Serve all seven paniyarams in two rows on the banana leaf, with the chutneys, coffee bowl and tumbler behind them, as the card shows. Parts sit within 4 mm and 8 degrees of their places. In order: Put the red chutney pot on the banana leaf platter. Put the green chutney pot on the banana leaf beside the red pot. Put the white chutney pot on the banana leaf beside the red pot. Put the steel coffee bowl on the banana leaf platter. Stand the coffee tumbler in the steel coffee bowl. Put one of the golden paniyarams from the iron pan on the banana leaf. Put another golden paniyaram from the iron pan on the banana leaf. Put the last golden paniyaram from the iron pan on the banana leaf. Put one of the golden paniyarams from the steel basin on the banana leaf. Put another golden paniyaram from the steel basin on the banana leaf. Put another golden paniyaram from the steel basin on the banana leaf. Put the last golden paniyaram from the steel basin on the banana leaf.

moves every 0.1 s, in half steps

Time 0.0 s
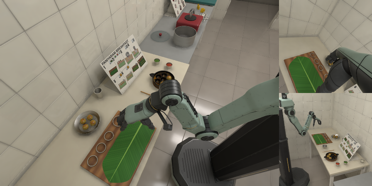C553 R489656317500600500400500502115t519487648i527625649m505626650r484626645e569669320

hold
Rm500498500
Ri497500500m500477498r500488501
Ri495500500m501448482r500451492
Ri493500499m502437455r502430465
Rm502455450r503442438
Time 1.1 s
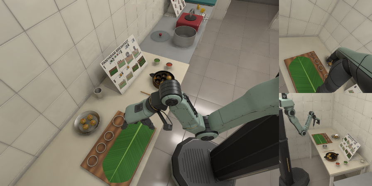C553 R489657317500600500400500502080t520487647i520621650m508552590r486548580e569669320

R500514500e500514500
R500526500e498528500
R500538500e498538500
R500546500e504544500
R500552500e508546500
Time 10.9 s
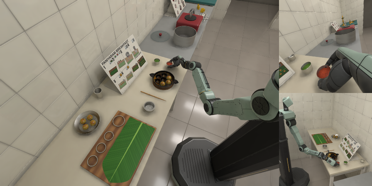C553 R556726496424562522527500596029t520522649i519588650m508553577r486551569e606703369

R471450463498492500500
R458454443500490500500
R448462428500492500500
R441470420500492500500
R437476416500490502500
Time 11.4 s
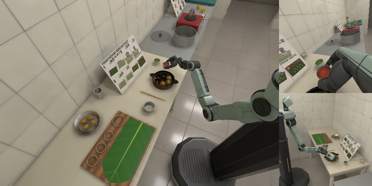C553 R546716482423562517522500598029t520522649i519588650m508553576r486551567e604707360

R437480416500490502500
R439484416500492500500
R437486414500492500500
R435490412500492502500
R437492414498492502500
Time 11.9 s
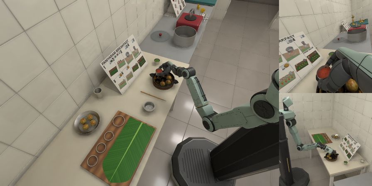C553 R527711456422562512514499599029t520522649i519588650m508553576r486551567e602712346

R437494414498492500500
R437494416500492500500
R437494416500492502500
R439494414500492502500
R437496414500492500500
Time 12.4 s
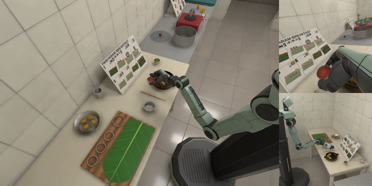C553 R510709432422562507508500600029t520522649i519588650m508553576r486551567e601715335

R437498414498492500500
R437498414498492500500
R439498416500494500500
R439500416500494502500
R439500414500492502500t500513498i502487498m500501499r500501500
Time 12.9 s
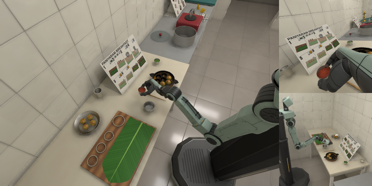C553 R493709407421562502503500600029t520522649i519588650m508553576r486551567e601715328

R439500414500492500500
R437502416498492500500
R437502416498492500500
R439502414500492500500
R439504414500494500500
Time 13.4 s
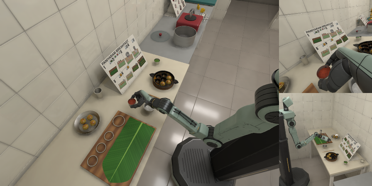C553 R476709383422562497497500600029t519522649i519588650m508554575r486552567e596715325

R439504416498494500500
R437504416498492500500
R437504416500492502500
R439508414500492500500
R439508414500492500500
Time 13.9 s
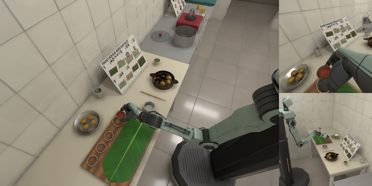C553 R460711361422562493492500600029t519522649i519588650m508554575r486552567e587713322

R439508414498492500500
R439510414498492500500
R439510416500492500500
R439514418500492500500
R443516418498492500500
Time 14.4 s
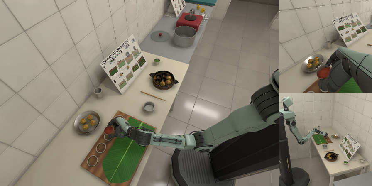C553 R442714335423562488484500599029t519522649i519588650m508554575r486552567e575709316

R447520422500492502500
R454522436500492502500
R464524451498492500500
R477524469500492500500
R490520486500494500500
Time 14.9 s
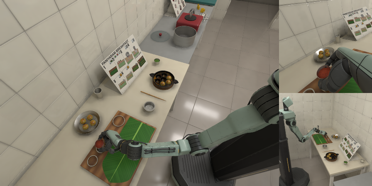C553 R430721318423562482477500597029t519522649i519588650m508554575r486552567e567705311

R498512496
hold
hold
hold
R502508502
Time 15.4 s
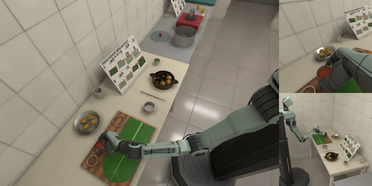C553 R430722318424562481476500597029t519522649i519588650m508554575r486552567e567705311

R502516502
R502520502
R500518500500498500500
R500512500
R502510500t501510499i501490499
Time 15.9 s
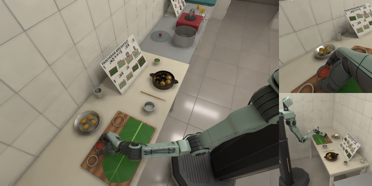C553 R430726318424561480475500597029t520522649i520587650m508554575r486552567e568706312

R502508502t500504500i500497500
Rt499500500i500501500
R500500500t499500500
Rt500499500i500501500
Ri500501500
Rt500497500i500503500
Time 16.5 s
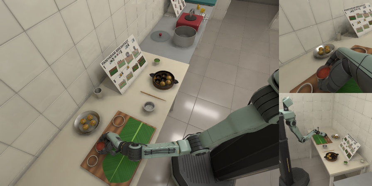C553 R430727318424562481475500597033t519520649i520590650m508554575r486552567e568706312

Rt500493500i500507500m500499504r500498503
Rt500493500i500508500m500498508r500497507
Rt500496500m500498509r500497508
Rm500499508r500499507
Rm500500506r500500505
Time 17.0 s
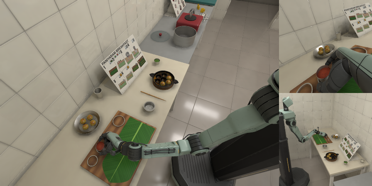C553 R430727318424562480475500597042t519513649i520598650m508552586r486549577e568706312

hold
Rr500500502
Rm500500501
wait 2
R506490500
R512480502t500498500i500502500
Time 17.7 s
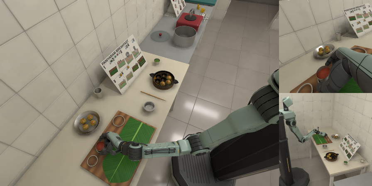C553 R431726318424562480475500597043t519513649i520598650m508552589r486549579e569706312

R518466505500502500500i500503500
R526458513500504500500
R533462537500506500500t501498500
R538474563500508500500
R543482582500510500500t500499500
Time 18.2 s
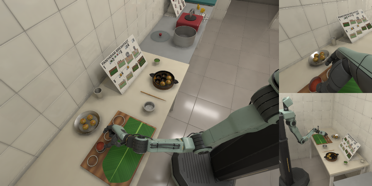C553 R439717329423562485481500598047t520511649i520601650m508552589r486549579e574708314

R549488590500510500500
R549490592500508500500
R549494592500508500500
R549496592500508500500
R549496592502508500500
